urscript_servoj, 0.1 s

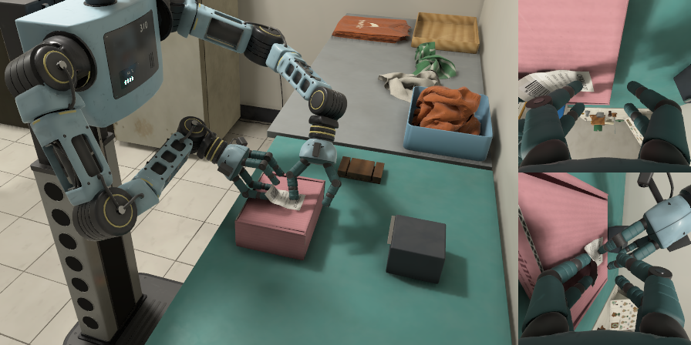R joints 29 20 -82 115 -33 -89 81, 438 0 117, 91 1 -42, 42 0 91, 33, tips 18 -26 131, 19 24 131, -19 23 131, -19 -26 131. L joints 66 26 -80 75 97 -58 -141, 532 -2 99, 1 -59 -81, 100 2 0, 59, tips 18 38 131, 19 -37 131, -19 -38 131, -19 38 131. Torso joints 736. Base. Camera 708 -899 767, -27 79 -55, 95 32 0
servoj([0.5004, 0.3564, -1.4330, 2.0144, -0.5793, -1.5619, 1.4146]) # right
rq_move(179) # right
set_thumb([0.018, -0.026, 0.131]) # right
set_index([0.019, 0.024, 0.131]) # right
set_middle([-0.019, 0.023, 0.131]) # right
set_ring([-0.019, -0.026, 0.131]) # right
servoj([1.1521, 0.4571, -1.3990, 1.3036, 1.6912, -1.0111, -2.4542]) # left
rq_move(120) # left
set_thumb([0.018, 0.038, 0.131]) # left
set_index([0.019, -0.037, 0.131]) # left
set_middle([-0.019, -0.038, 0.131]) # left
set_ring([-0.019, 0.038, 0.131]) # left
set_torso([0.736])
set_base([0.000, 0.000, 0.0000])

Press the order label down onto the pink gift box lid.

servoj([0.5022, 0.3540, -1.4311, 2.0134, -0.5769, -1.5632, 1.4117]) # right
rq_move(178) # right
set_index([0.019, 0.023, 0.131]) # right
servoj([1.1478, 0.4600, -1.4010, 1.3081, 1.6841, -1.0000, -2.4554]) # left
rq_move(115) # left
set_index([0.019, -0.039, 0.132]) # left
set_base([0.000, 0.000, 0.0001])
